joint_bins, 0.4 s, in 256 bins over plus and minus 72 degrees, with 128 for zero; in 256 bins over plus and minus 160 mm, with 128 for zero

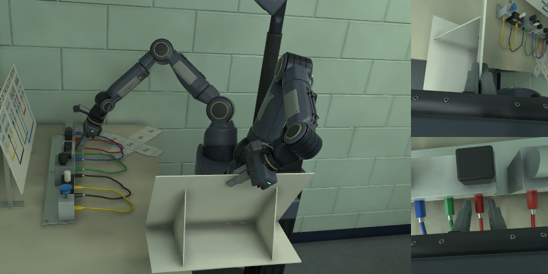R joints 23 47 11 86 131 -23 19, 619 -332 895, 45 0 -89, 0 -100 0, 26. L joints 34 -7 -39 91 31 93 111, 241 488 1202, 56 -43 -71, -3 -87 50, 3. Torso joints 565. Base. Camera 612 1435 1788, -26 -87 -42, -96 24 10

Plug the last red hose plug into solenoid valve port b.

129 123 129 132 129 127 128 60 126 130 130 127 127 130 125 1 128 128 128 128
